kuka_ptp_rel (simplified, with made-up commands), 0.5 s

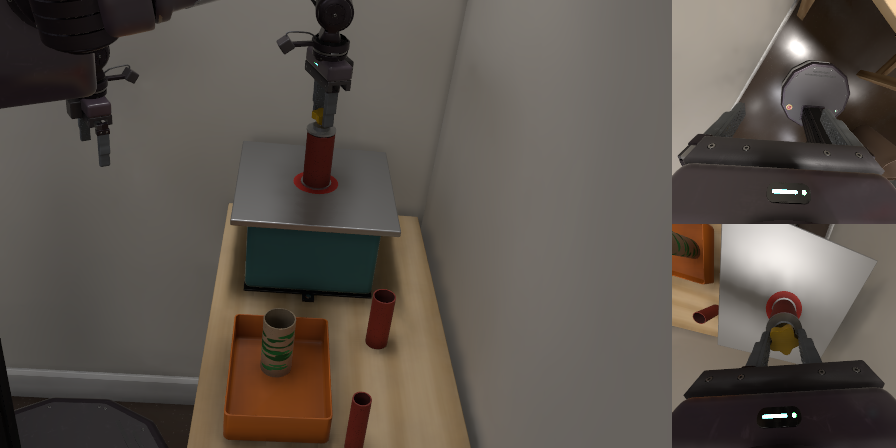R joints 100 7 -115 64 -72 19 -22, 574 -47 340, 0 0 -100, 16 99 0, 38. L joints -47 -4 2 135 16 -88 -20, 221 255 192, 0 0 -100, 0 -100 0, 110. Torso joints 872. Base. Camera -173 -1101 939, 51 66 -55, 83 -55 11

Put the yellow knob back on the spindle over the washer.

R: PTP_REL {A1 -0.02, A2 -0.43, A3 -0.21, A4 -0.60, A5 -0.01, A6 0.32, A7 60.66}
R: GRIP(29.5)
L: PTP_REL {A1 0.08, A2 0.03, A3 0.01, A4 -0.01, A5 0.03, A6 -0.09, A7 -0.01}
